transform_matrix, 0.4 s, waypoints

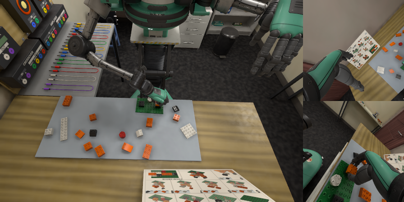R 356 30 57, 0 0 -100, 1 100 0, 26, tips 16 26 124, 23 68 125, 6 67 125, -10 42 56, -22 42 51. L 458 261 486, 0 0 -100, -97 25 0, 96, tips 15 12 123, 21 -106 124, 4 -106 125, -13 -107 122, -28 -104 102. Base. Camera 773 -18 739, -53 1 -85, -3 100 3
right matrix: -1.000 0.014 0.005 0.356 0.014 1.000 0.003 0.030 -0.005 0.003 -1.000 0.057; gripper: 0.026; thumb: 0.016 0.026 0.124; index: 0.023 0.068 0.125; middle: 0.006 0.067 0.125; ring: -0.010 0.042 0.056; little: -0.022 0.042 0.051
left matrix: -0.255 -0.967 0.000 0.458 -0.967 0.255 -0.003 0.261 0.003 -0.001 -1.000 0.486; gripper: 0.096; thumb: 0.015 0.012 0.123; index: 0.021 -0.106 0.124; middle: 0.004 -0.106 0.125; ring: -0.013 -0.107 0.122; little: -0.028 -0.104 0.102
base: 0.000 0.000 0.000

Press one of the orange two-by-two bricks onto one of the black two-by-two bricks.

right matrix: -1.000 0.014 0.005 0.357 0.014 1.000 0.002 0.031 -0.005 0.003 -1.000 0.052; gripper: 0.012; thumb: 0.017 0.048 0.118; index: 0.023 0.056 0.122; middle: 0.005 0.056 0.121; ring: -0.011 0.042 0.056
